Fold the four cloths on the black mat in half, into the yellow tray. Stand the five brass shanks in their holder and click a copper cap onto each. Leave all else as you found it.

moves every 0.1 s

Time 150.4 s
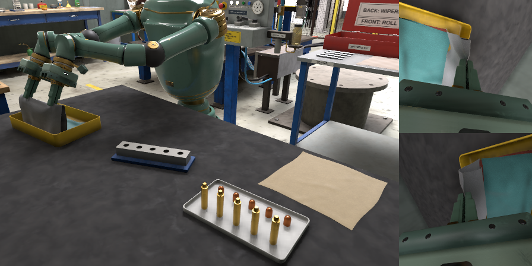C526 R340594514465584458546554571002e373556607 L373593493476584451454446429002e458556525

R509509514503500498500 L510510514502500498500
R509512513504500498500e495505509 L509512513503499497500
R508513513504500498500e496504507 L508513512504499497500
R508513513504500497500 L508514513504500498500
R507514512504500497500 L508514512504500498500
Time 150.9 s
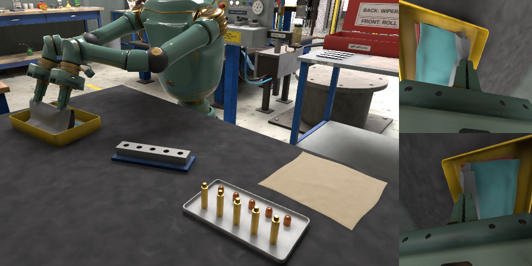C526 R345601521468588464548548574002e371560612 L377599500480587456453452426002e461562525

R507513511504500498500 L508514511504500497500
R508514512504500498500 L508513511504500497500
R508514512504500497500 L508514512504500497500
R508514512505500496500 L508514512505500497500
R507515512507500496500 L508515512506500496500
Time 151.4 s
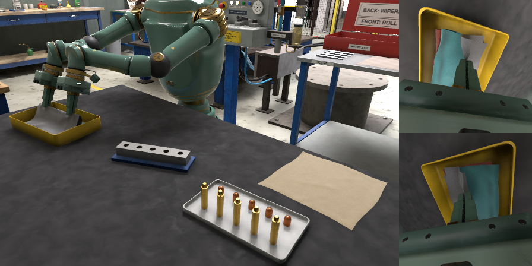C526 R349608526473591470550540577002e370564614 L381607506484591463450460423002e462566525

R507515512508500496500 L508515511507500495500
R507513511507500496500 L507513510507500495500
R506511509506500496500 L506511509506500496500
R504508506505500497500 L505508507505499497500
R503505504503500498500 L503505505
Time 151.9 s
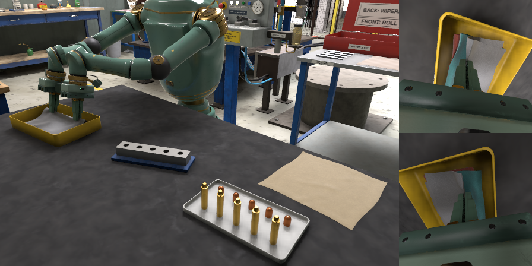C526 R352615531479596481552527581002e372565613 L384614511491596473448473419002e462568527

L502502502501500499500
hold
hold
R500499501500500500514 L500499500500500500514
hold
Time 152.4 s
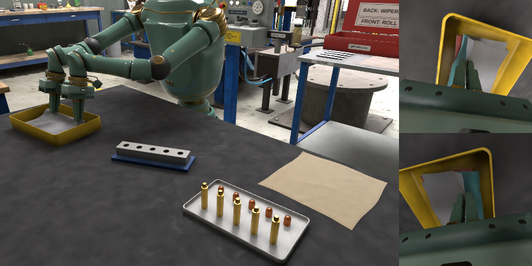C526 R352616532480596482552526581016e372566613 L385614511492596474448474419017e462569528

hold
hold
R501499500 L501499500
R502496501501500500500 L501496501
R502493502 L502493502501500499500
R502488503501500499500 L502489503502500499500e499493496
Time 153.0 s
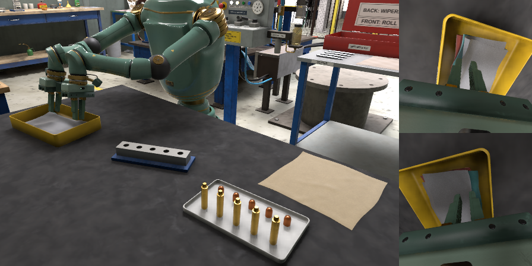C526 R352614532480597483553525581016e372565613 L385613512492597475447475419016e462568527

R501486504502500499500 L502486504502500499500
R501484504502499499500 L502484503502500499500
R502484502502499499500 L501483502502500499500
R501483502502500499500 L501484502502500499500
R501484501502500499500 L501485502502500498500
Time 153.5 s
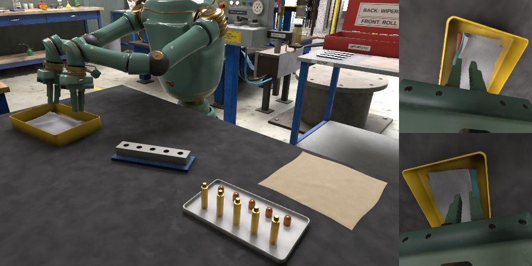C526 R353606534482597486553521582016e370561612 L386605513494598479447479418016e461564526

R501487501 L501487501
R501490501501500499500 L500490501
L501494500
hold
hold
hold
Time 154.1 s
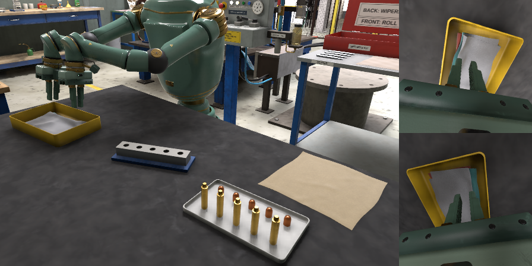C526 R353603534484598487553520583016e370559611 L386601513495598479447480418016e460562525

hold
R505499501500501500500 L504499500501501500500
R511499502500503499504 L508499500501502500504
R521499504501505498500 L516499500502504499500
R530498505501507498503 L523499500502507498504
R539498506502508497500 L530500499503509498500
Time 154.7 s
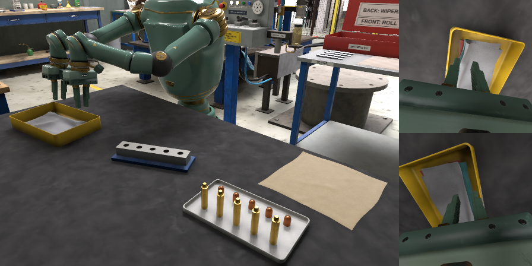C526 R361603535485598489559518579023e370561612 L392601513495598482442482421023e465565522

R544498507502509496504 L534499499504510498504
R546499508502510496500 L535499499504510497500
R547499508502511496503 L535499499504510497503
R547498508502510496500 L535499499504511497500
R547498507502510496504 L536499498505511497504
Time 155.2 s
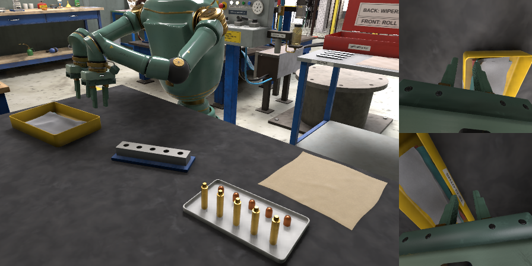C526 R384602539489599494573512568030e372561610 L409601512495599489427489432030e481568512

R547498507502510495500 L536499499505510497500
R547498508502510495503 L535499499504510497503e533494484
R547498508502511495500 L535499499504510497500e533492486
R546498507502510496503 L535498499504510497503
R542499507502509496500 L533499499504510498500
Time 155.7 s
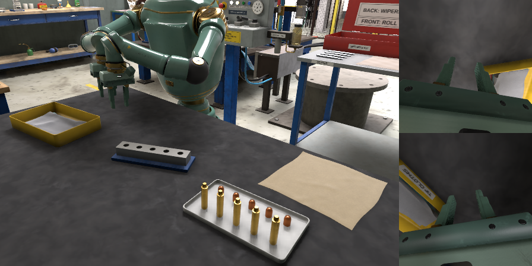C526 R408602542496600498585505553040e376558605 L427600511498600496416496446040e498566505

R536499506502508496500 L528499499504508498500
R526499504501506497500 L520499500503506498500
R516499503501503498500 L512499500
R508499502 L506500500501502499500
hold
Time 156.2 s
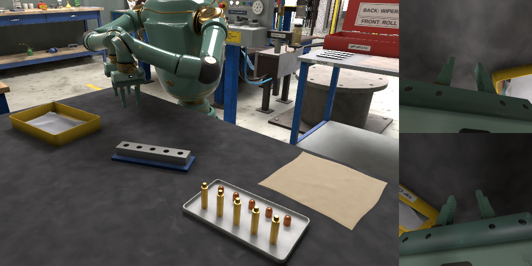C526 R420601544500600500589500545040e379556601 L436600510500600500411500455040e506565503

R500499500500500500500
hold
hold
R501500501
B500501501
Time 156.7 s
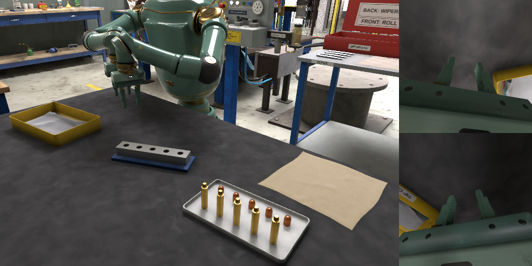C526 R420601544500600500589500545040e379556601 L437600510500600500411501455040e506565503

B501506502
B501513504
B501520507
B502526510
B503533512
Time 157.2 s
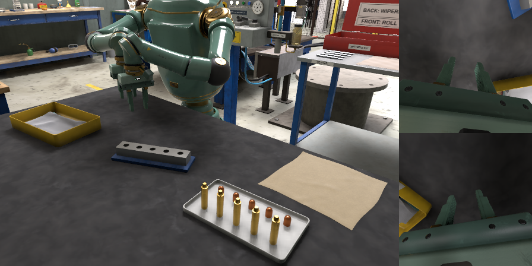C526 R429601535500600500588500547040e385556593 L446600502500600500412500453040e514565498

B503539514
B503545516
B503550518
B503555520
B503560522
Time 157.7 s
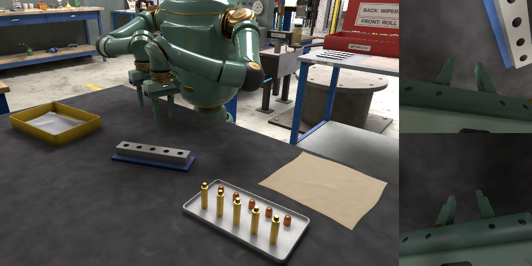C526 R453601513500600500585500553040e404556569 L472600480500600500415501447040e539565482

B504563523
L501499500 B504566524
B504568524
B504569525
B504570526
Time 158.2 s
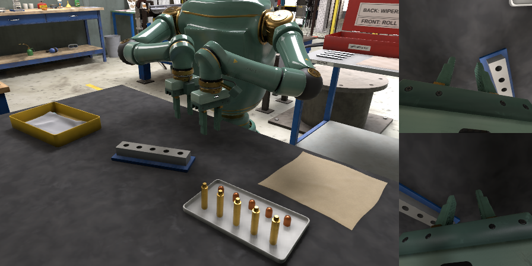C526 R489601484500600500580500560040e435556537 L511600454500600500420500440040e577565462

B504571525
B504570525
B504568525
B504566524
B504563523
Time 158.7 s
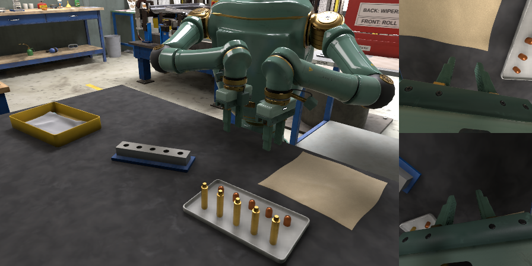C526 R528601459500600500574500567040e469556506 L552600431500600501426500433040e618565444

B504560522
B504556520
B504551518
B503546517
B502540515
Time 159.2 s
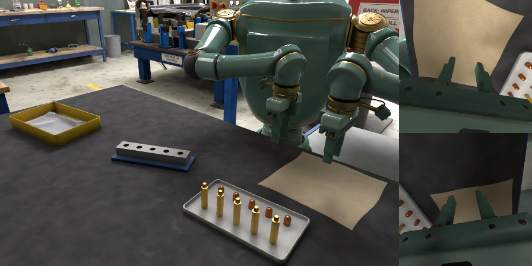C526 R559602442500600500569500572040e498556484 L585600415500600501431501428040e651565433

B502534512
R499499501 B502528510
B502521507
B501514505
B501507503
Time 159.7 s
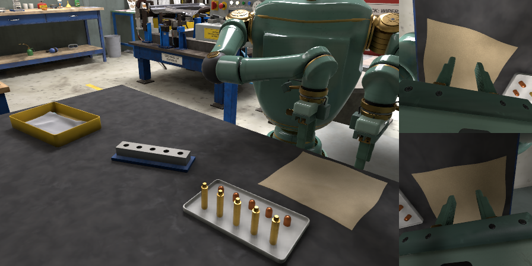C526 R572601436500600500567500574040e512556475 L600600410500600501433500426040e667565429

hold
hold
hold
hold
R500503500 L500503500
